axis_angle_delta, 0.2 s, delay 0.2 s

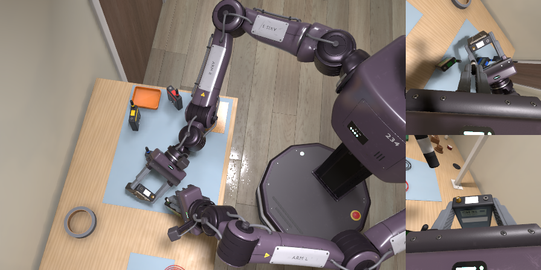R 668 -277 191, 95 17 -27, 30 -74 60, 65. L 619 -184 270, 23 -61 -76, -25 -79 56, 8. Camera 686 40 1302, -22 -30 -93, -81 58 0

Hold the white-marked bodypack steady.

right position: -2.0 2.7 3.3; rotation: -0.88 -0.39 0.27 8.7; gripper: 5.5
left position: 0.0 0.0 0.0; gripper: 0.0
